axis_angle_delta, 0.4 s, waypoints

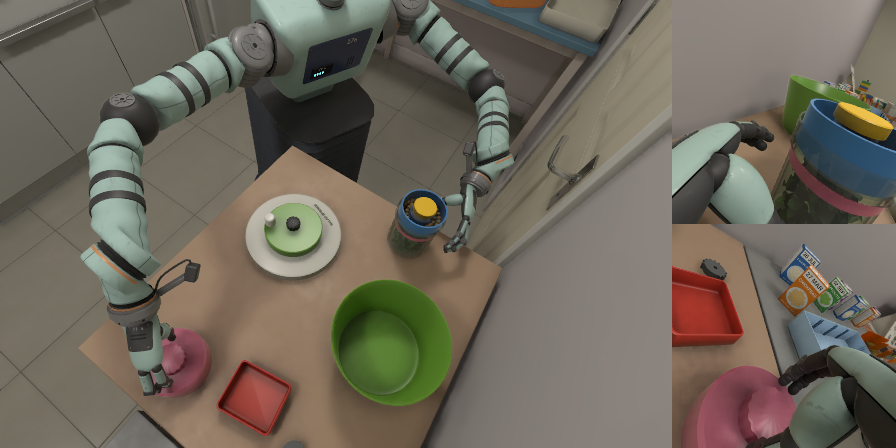R 602 -629 68, -1 1 -100, 89 -46 -1, 58, tips 13 5 105, 18 76 106, 3 77 105. L 629 -69 65, -29 -86 -42, -95 32 1, 81, tips 13 27 93, 17 -104 94, 3 -105 96. Base. Camera 811 -493 687, -39 33 -86, 54 84 8

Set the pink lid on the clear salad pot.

right position: 0.0 -0.1 -0.8; gripper: 2.8; thumb: 0.0 0.5 0.0; index: 0.0 -0.9 0.0; middle: 0.0 -2.0 0.0
left position: -1.3 -3.6 -1.5; thumb: 0.0 -0.6 0.4; index: 0.0 0.7 0.4; middle: 0.0 0.4 0.3
base: 0.0 0.0 0.0
